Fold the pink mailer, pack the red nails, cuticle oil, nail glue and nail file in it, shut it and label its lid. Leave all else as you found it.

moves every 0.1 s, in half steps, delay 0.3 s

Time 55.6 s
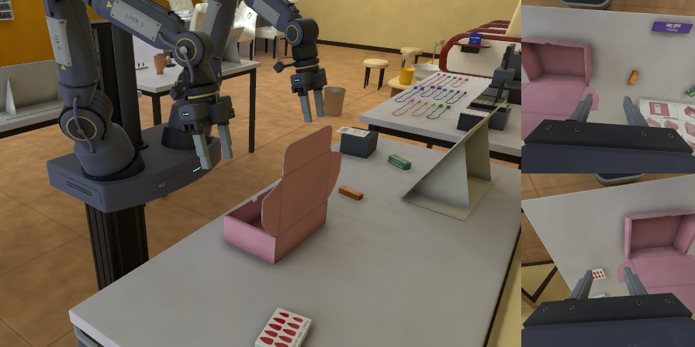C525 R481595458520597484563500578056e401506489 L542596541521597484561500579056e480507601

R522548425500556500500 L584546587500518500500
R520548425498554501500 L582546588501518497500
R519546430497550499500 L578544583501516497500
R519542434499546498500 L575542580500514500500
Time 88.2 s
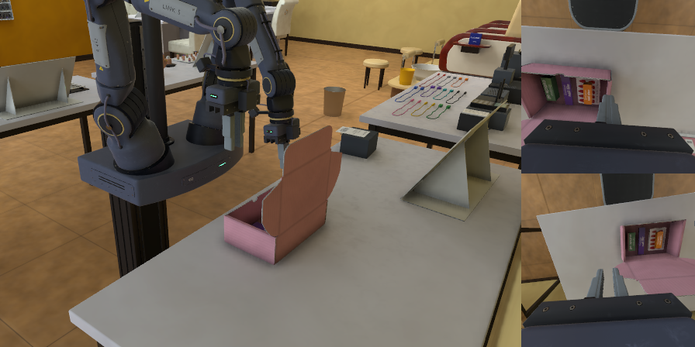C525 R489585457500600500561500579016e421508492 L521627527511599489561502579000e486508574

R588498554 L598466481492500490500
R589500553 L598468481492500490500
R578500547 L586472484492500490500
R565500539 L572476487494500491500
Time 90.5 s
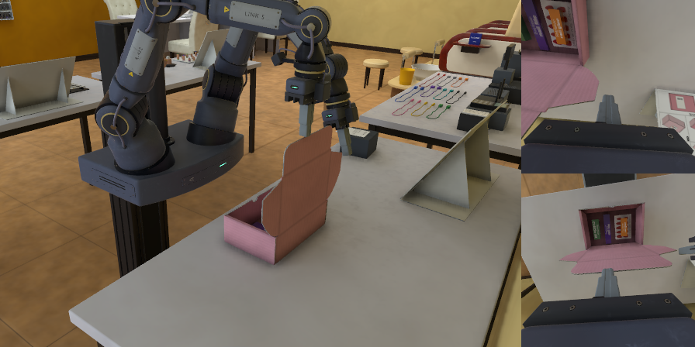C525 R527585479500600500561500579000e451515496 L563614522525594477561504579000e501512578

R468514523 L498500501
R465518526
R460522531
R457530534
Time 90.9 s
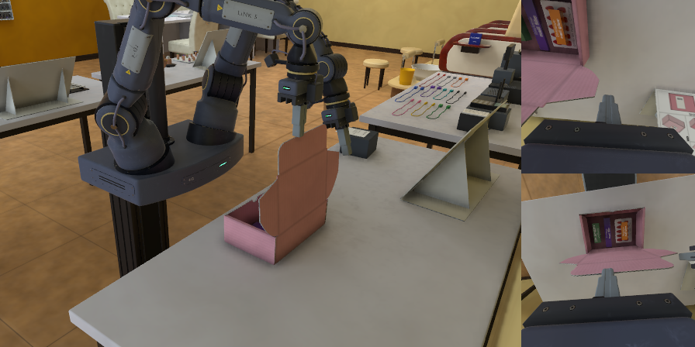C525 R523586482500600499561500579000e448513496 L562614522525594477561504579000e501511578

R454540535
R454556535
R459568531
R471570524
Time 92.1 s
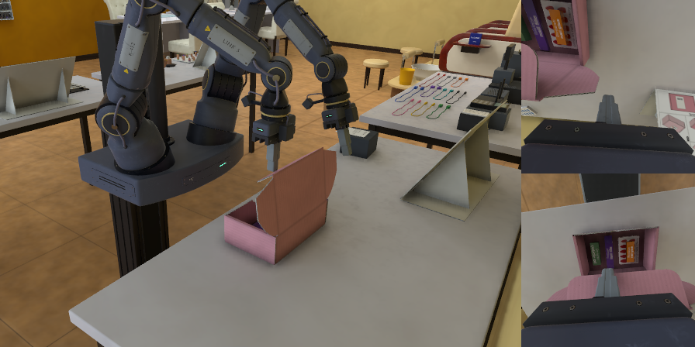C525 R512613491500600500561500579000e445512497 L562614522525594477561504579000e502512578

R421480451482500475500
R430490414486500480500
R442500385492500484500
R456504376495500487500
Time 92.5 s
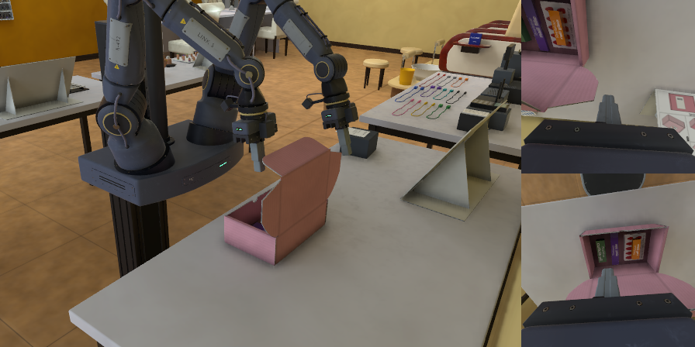C525 R501612488515598490561499579000e432508498 L562614522525594477561504579000e501512578

R472504378494502490500
R510504393495502493500
R544506410497500497500
R561508431
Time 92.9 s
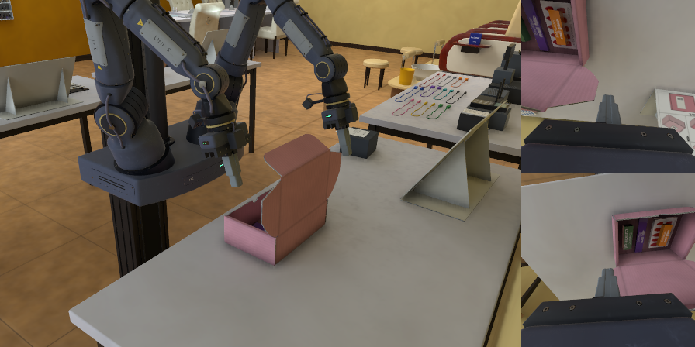C525 R490612464527595484561496580000e417507494 L562614522525594477561503579000e502512578

R556506452499500498500
R536502477
hold
hold
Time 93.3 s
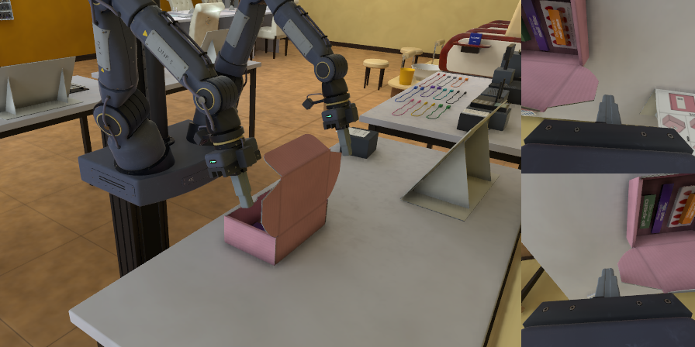C525 R498614445529594482561496579000e425510487 L562614522525594477561503579000e502512578

hold
hold
hold
hold
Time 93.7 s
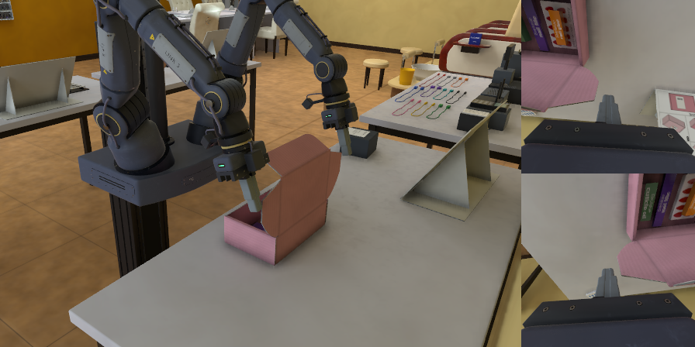C525 R501614444529594482561496579000e429512485 L562614522525594477561503579000e501512578

R501498504
hold
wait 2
R507502506 L493502494500498500500
R516506509500498500500 L487506488
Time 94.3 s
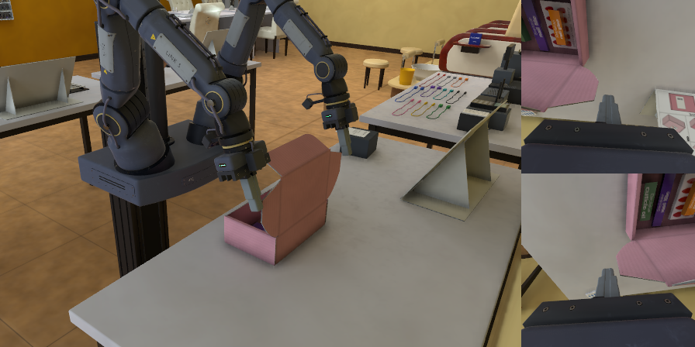C525 R502614444529594482561496579000e430512485 L562614522525594477561503579000e501512578

R515506511 L486504486
R509502512 L487500490
R503498512 L490498495
R498498511501500502500 L489498500501500502500
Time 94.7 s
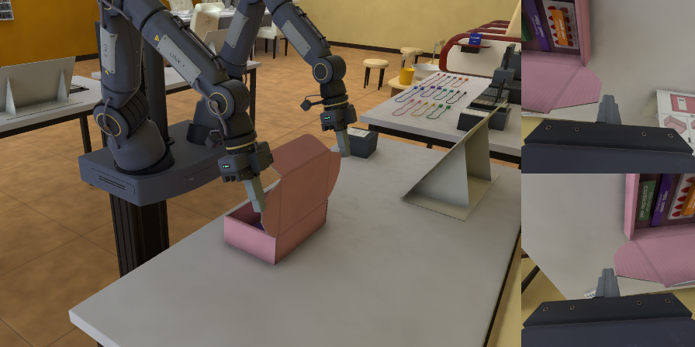C525 R504615445529594483560496580000e431512485 L561615520525594477560503580000e501512577

R491498516503500503500 L483498505502500506500
R485498521507500506500 L476500509506500509500
R477500528513498516500 L465502514511502517500
R473502536520498524500 L459502516516502524500
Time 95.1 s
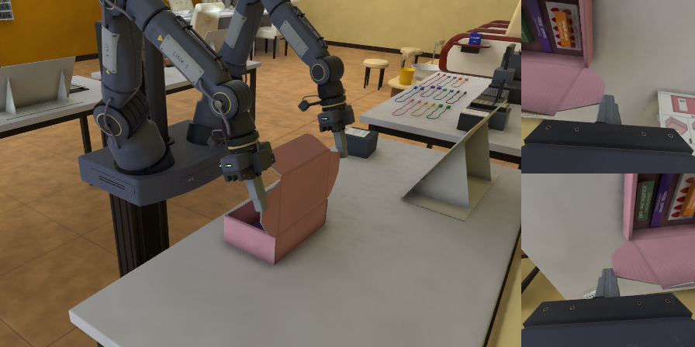C525 R504615446528594482560497580000e432512486 L559615520525594478560503580000e500512576

R475504540524498527500 L456504513520502529500
R479506545524498529500 L452506508521502532500e512516472
R487512550526498528500 L449512501519502533500e516522464
R495518553527498526500 L450518494518502534500
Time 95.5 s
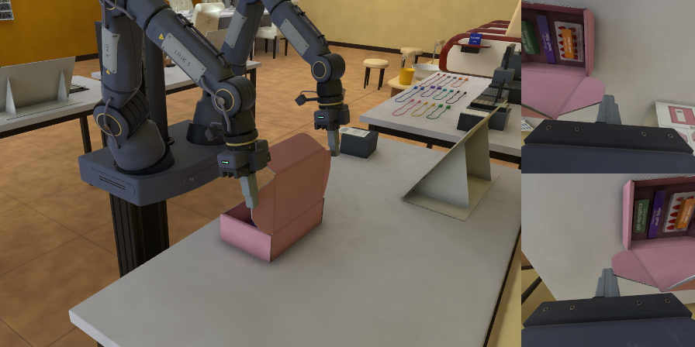C525 R499615451515599492560497580000e432512486 L553615523513598488560502580000e500512576

R503522552525498520500 L453522484512502532500
R513526551522498513500 L457524472506502526500
R522528545518500502500 L465528464496500517500
R524530540512502491500 L472532466488500507500
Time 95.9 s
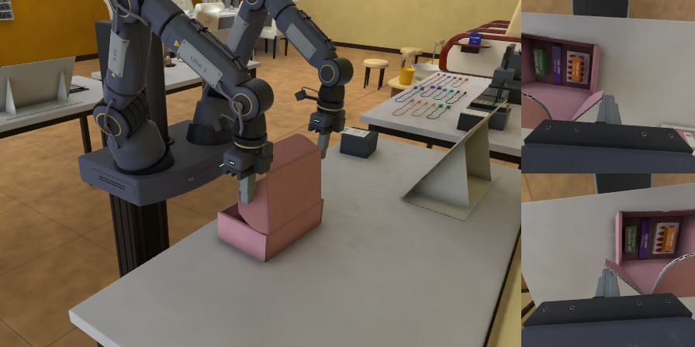C525 R496618461496599510560495580000e439515484 L543618523490599502560504580000e503515570

R511530532496504478500 L475532484481498490500
R492526524482504471500 L475526503477496475500
R477522524483504474500 L470522516480496476500
R473524525489502483500 L469522521486496482500
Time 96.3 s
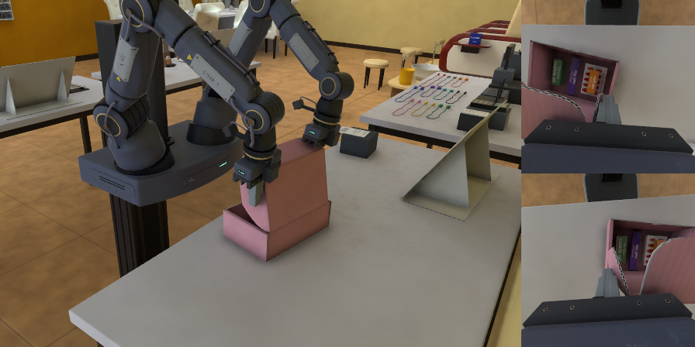C525 R501624469496598519560487579000e445519481 L537624517481598499560513579000e507520565

R475526523490502487500 L475524518490498487500
R475526523490502487500 L473526519491498488500
R472532522491502488500 L471530520493498488500
R475538518491502488500 L474534516493498488500
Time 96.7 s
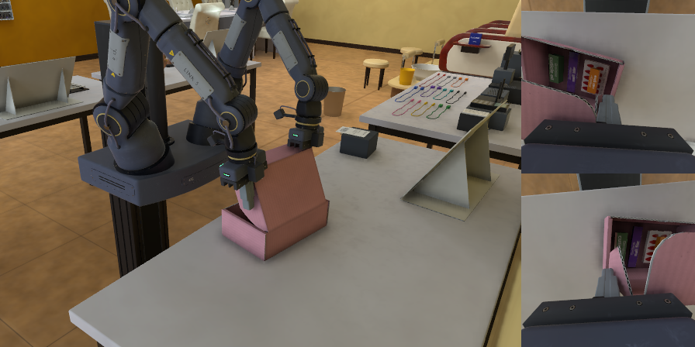C525 R497628472512599509560486579000e438514485 L532628519495599486559514579000e501514571

R478536515492502490500 L479532512493500488500
R482534514493500492500 L483530511494500490500
R487526505494500496500 L491522510
R490516495 L499514509499498498500
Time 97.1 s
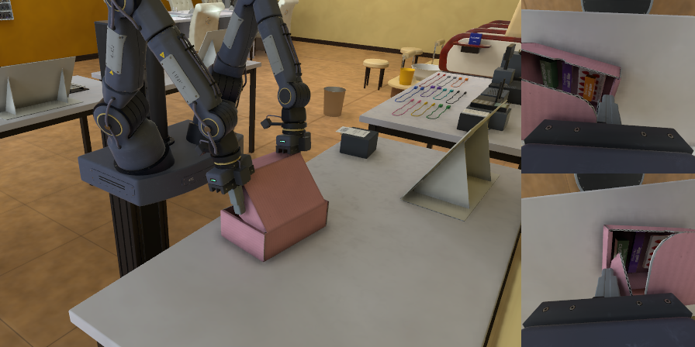C525 R492635477523597501560485579000e436513487 L527636524505598479559514579000e499513572

R492504490 L503516507
R489496487 L500522504
R486480480 L500520504
R479462474499500498500
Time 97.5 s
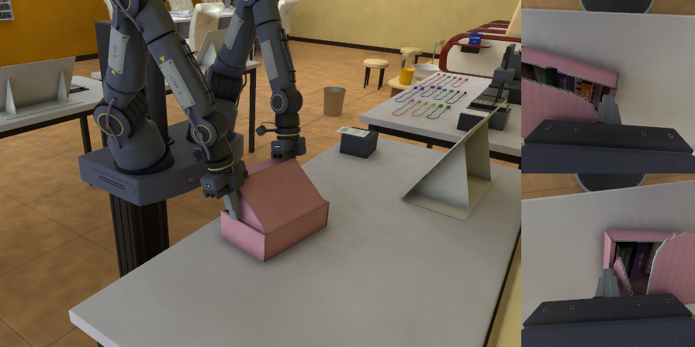C525 R489639478525597498559486579000e438513487 L526640525509597475559515579000e500514571

R483440474496490495500
R491420482493478492500
R499398492488462492500
R504388500486448492540
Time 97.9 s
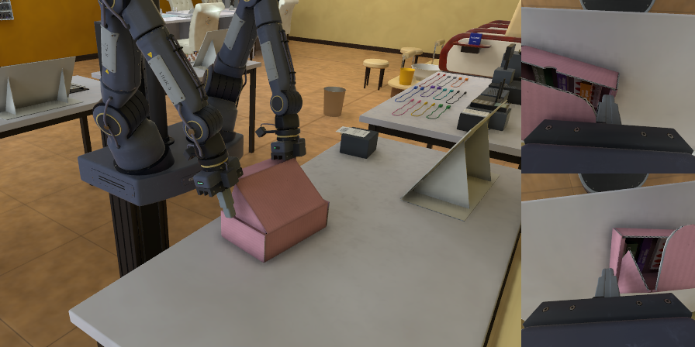C525 R486633473526596498559486580000e432512486 L526640525509596475559515579000e501514570

R518420523489434504540
R530456544490424519540
R537482556491422525540
R537488561493420526540
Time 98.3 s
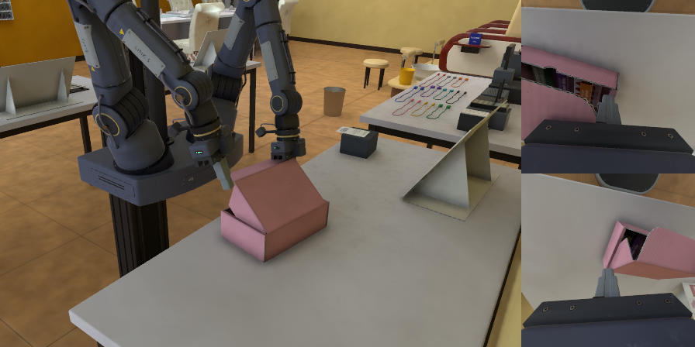C525 R486613472532595499530491595000e411508491 L526640525509596475559515579000e501514570

R539494562493422526540
R542498559494426524540e582512500
R550504558498430518533
R556512555501436514500
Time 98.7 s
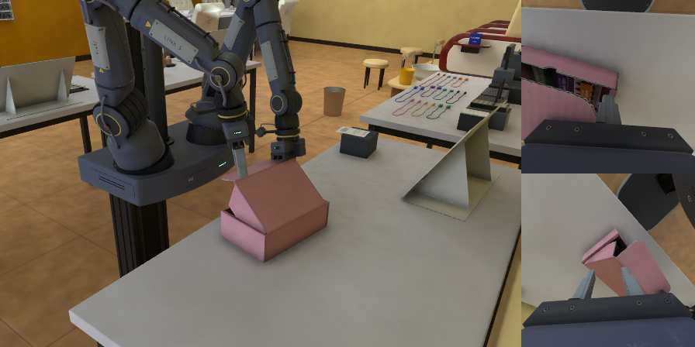C525 R493608483512599506474497596055e419508489 L526640525509596475559515579000e501514570

R554516550503444512500
R545514543501454508500
R525508525501474504500
R507502508
